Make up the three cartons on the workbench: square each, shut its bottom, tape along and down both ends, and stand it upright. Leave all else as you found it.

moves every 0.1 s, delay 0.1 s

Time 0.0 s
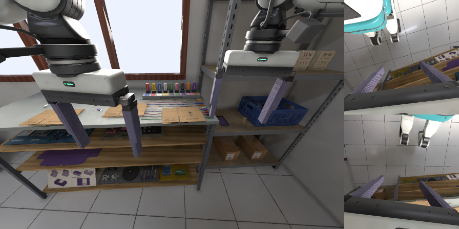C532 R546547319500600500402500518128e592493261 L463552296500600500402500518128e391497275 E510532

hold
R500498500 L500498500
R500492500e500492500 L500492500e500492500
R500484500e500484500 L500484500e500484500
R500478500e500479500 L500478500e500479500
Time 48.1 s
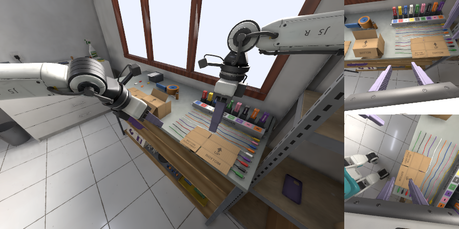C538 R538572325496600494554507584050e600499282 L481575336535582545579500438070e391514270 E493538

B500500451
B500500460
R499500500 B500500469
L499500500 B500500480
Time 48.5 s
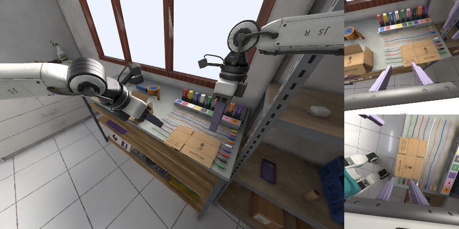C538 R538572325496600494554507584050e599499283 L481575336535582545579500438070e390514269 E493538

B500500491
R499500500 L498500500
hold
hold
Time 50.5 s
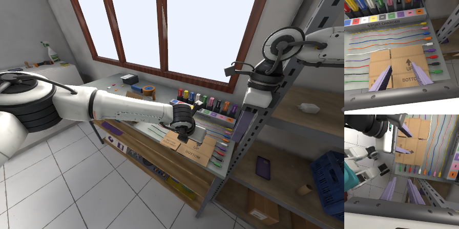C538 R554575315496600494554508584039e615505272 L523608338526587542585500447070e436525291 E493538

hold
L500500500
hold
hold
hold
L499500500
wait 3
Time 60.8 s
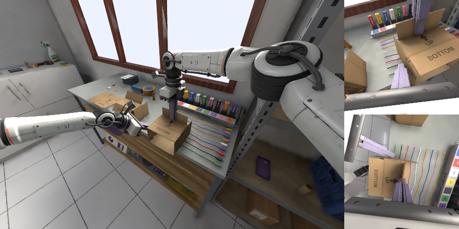C538 R500591359501600500555500583002e549517303 L474609359555567550566501425000e391540275 E493538

R498508501 L470489468503490496500
L473489471503491496500
L485493486502494497500
L500497503501497498500
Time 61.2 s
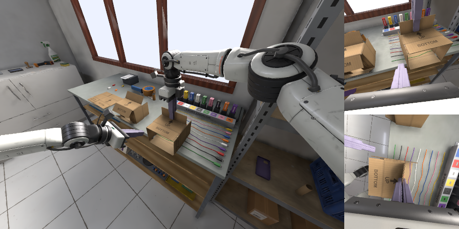C538 R500591360501600500555500583002e548517303 L461604346551561561576501435000e376538259 E493538

L511500513
L516500514
L524501501
L530501488e509513510
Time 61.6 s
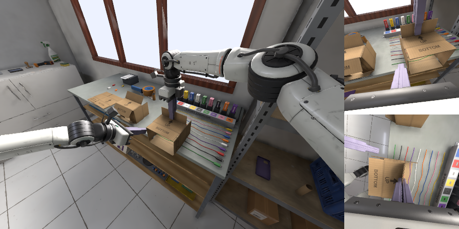C538 R500591360501600500555500583002e548517303 L465604350551560562577500437000e377541261 E493538

L530502488e510512511
L530505494e513511514
L528510501e516513516
L525512509e519511518
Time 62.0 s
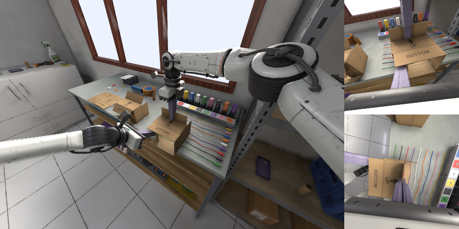C538 R500591360500600500555500584002e548517303 L478605347550560562578500437000e382546266 E493538

L518515518e520508518
L511515525500500500500e519507516
L502515526e514502512
L497511521
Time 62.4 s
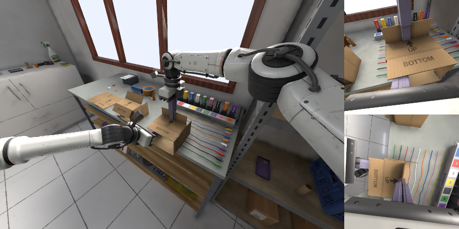C538 R500591360501600500555500583002e548517303 L485610354551560562577500437000e389550273 E493538

L498501496500501500500
L504493468500502500500
L507489454500503500500e483503484
L509488452500503500500e484500485
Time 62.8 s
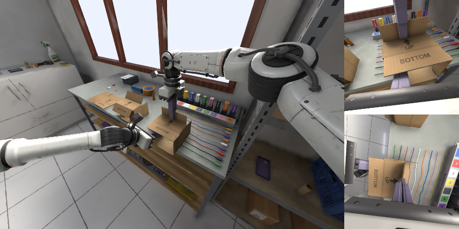C538 R500591360501600500556500583002e548517303 L485610351552560561576500435000e389550272 E493538

L512489452e490503489
L515490454
L519492459500501500500
L523494464
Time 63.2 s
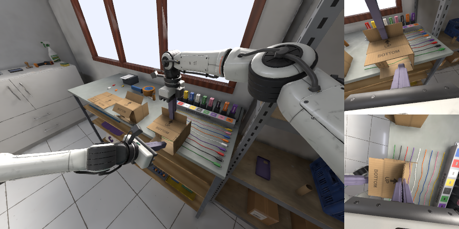C538 R500591360501600500556500583002e548517303 L491605328553560560575500433000e384552267 E493538

L529497470e519511515
L533499480e527510521
L528501501
L516501522
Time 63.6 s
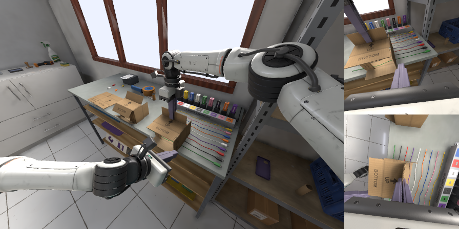C538 R500591360501600500556500583002e548517303 L504604317554560559574500433000e391558273 E493538

L493500530
L474500529
L474503527e483487490
L483505527
